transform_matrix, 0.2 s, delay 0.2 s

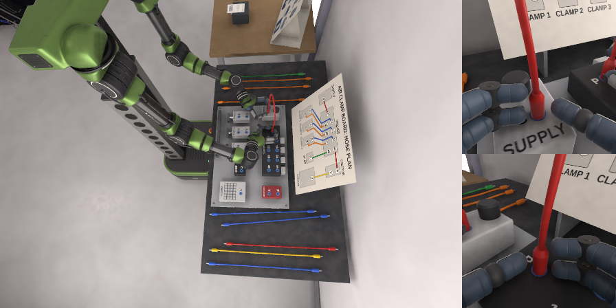R 622 -161 892, 74 61 -26, 66 -74 14, 21, tips 0 -19 129, 12 18 130, -12 18 130. L 600 -57 896, 90 -34 -26, -38 -91 -14, 21, tips 0 19 129, 12 -18 130, -12 -18 130. Base. Camera 546 -693 2014, -12 33 -94, 99 4 -11
right matrix: 0.106 0.660 0.744 0.622 0.278 -0.738 0.615 -0.161 0.955 0.142 -0.261 0.892; gripper: 0.021; thumb: 0.000 -0.019 0.129; index: 0.012 0.018 0.130; middle: -0.012 0.018 0.130
left matrix: 0.184 -0.385 0.904 0.600 -0.229 -0.912 -0.342 -0.057 0.956 -0.144 -0.256 0.896; gripper: 0.021; thumb: 0.000 0.019 0.129; index: 0.012 -0.018 0.130; middle: -0.012 -0.018 0.130
base: 0.000 0.000 0.000

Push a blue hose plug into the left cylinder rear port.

right matrix: 0.074 0.668 0.740 0.616 0.299 -0.723 0.623 -0.167 0.951 0.175 -0.254 0.896; gripper: 0.024; thumb: 0.000 -0.021 0.130; index: 0.012 0.021 0.130; middle: -0.012 0.020 0.130
left matrix: 0.192 -0.386 0.902 0.593 -0.224 -0.912 -0.343 -0.054 0.956 -0.136 -0.261 0.898; gripper: 0.025; thumb: 0.000 0.022 0.130; index: 0.012 -0.021 0.131; middle: -0.012 -0.020 0.130
